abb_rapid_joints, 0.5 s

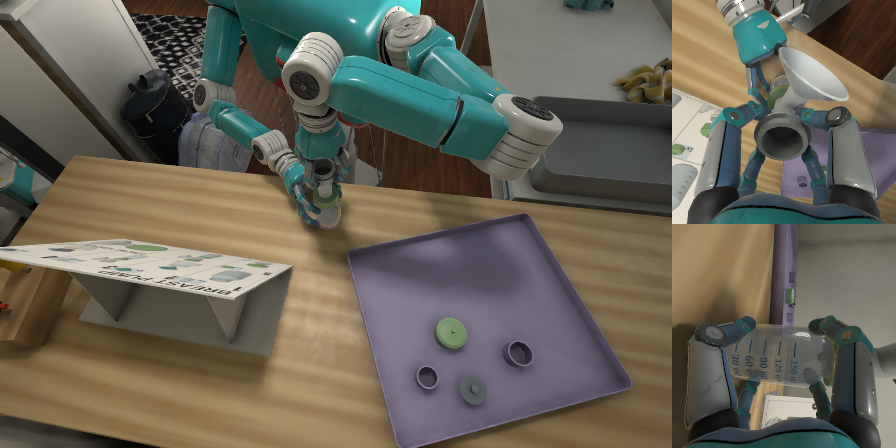R joints 53 -1 -65 86 32 -19 58, 357 281 51, 16 98 -15, 73 -1 69, 76, tips 0 -47 123, 43 0 123, 0 42 123, -47 0 123. L joints 79 79 -46 127 -71 102 -99, 357 283 184, 1 0 -100, -98 -20 -1, 40, tips 0 25 122, 27 0 122, 0 -28 122, -26 0 122. Torso joints 324. Base. Camera 629 558 663, -36 -33 -87, -63 77 -3
T_ROB_R: MoveAbsJ [53.2,-0.9,-65.4,85.9,31.9,-19.2,58.0], vmax, fine, tool0;
T_ROB_R: g_MoveTo 76.3;
T_ROB_R: Set_thumb [0.0,-47.4,122.6];
T_ROB_R: Set_index [42.9,0.0,122.8];
T_ROB_R: Set_middle [0.0,42.3,122.6];
T_ROB_R: Set_ring [-46.9,0.0,122.7];
T_ROB_L: MoveAbsJ [78.8,79.1,-46.1,126.8,-70.8,102.1,-99.5], vmax, fine, tool0;
T_ROB_L: g_MoveTo 40.3;
T_ROB_L: Set_thumb [0.0,25.3,122.0];
T_ROB_L: Set_index [27.2,0.0,122.1];
T_ROB_L: Set_middle [0.0,-28.4,122.0];
T_ROB_L: Set_ring [-26.3,0.0,121.8];
Set_torso [323.7];
Set_base [0.0,0.0,0.0];

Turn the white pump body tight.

T_ROB_R: MoveAbsJ [53.1,-0.7,-65.9,85.6,32.1,-17.9,57.5], vmax, fine, tool0;
T_ROB_R: g_MoveTo 61.4;
T_ROB_R: Set_thumb [0.0,-15.2,114.6];
T_ROB_R: Set_index [-8.1,8.0,95.8];
T_ROB_R: Set_middle [2.0,-8.7,94.6];
T_ROB_R: Set_ring [4.1,8.0,100.6];
T_ROB_L: MoveAbsJ [77.1,78.2,-44.4,126.5,-71.2,103.0,-115.2], vmax, fine, tool0;
T_ROB_L: g_MoveTo 25.9;
T_ROB_L: Set_thumb [0.0,-5.9,102.0];
T_ROB_L: Set_index [-15.8,-1.0,90.1];
T_ROB_L: Set_middle [0.0,16.7,90.0];
T_ROB_L: Set_ring [15.7,-1.0,89.9];
Set_base [-0.1,0.0,0.0];
